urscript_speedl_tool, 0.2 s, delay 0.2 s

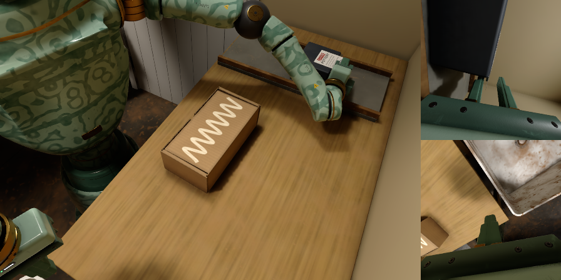R -251 471 103, 4 100 3, -79 5 -61, 0. L 399 573 694, 49 10 87, 6 -99 9, 27. Base. Camera 669, 0 81 59, 100 0 0

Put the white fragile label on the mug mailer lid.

speedl(in_tool([0.000, 0.000, 0.000, 0.00, 0.00, 0.00]), a=5) # right
rq_move(255) # right
speedl(in_tool([0.000, 0.000, 0.000, 0.00, 0.01, 0.01]), a=5) # left
rq_move(211) # left
set_base([0.000, 0.000, 0.00])
